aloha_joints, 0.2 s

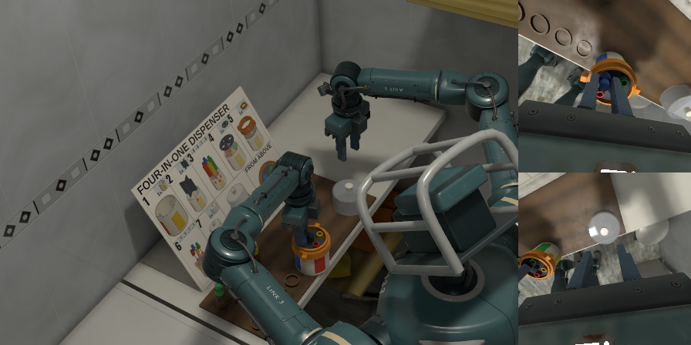R joints 115 39 -115 75 -69 87 23, 549 -270 190, -1 0 -100, 13 -99 0, 38. L joints 102 2 -105 74 106 -80 101, 478 -51 116, -1 0 -100, 54 -84 0, 19. Torso joints 336. Base. Camera -467 706 1450, 60 -42 -68, -64 -76 -9
[1.783, 0.030, -1.831, 1.284, 1.857, -1.394, 1.770, 0.18, 2.003, 0.676, -2.013, 1.304, -1.206, 1.517, 0.409, 0.35, 0.336, 0.000, 0.000, 0.000]

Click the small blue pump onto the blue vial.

[1.784, 0.030, -1.830, 1.284, 1.858, -1.395, 1.770, 0.17, 2.002, 0.676, -2.013, 1.305, -1.206, 1.516, 0.409, 0.35, 0.336, 0.000, 0.000, 0.000]
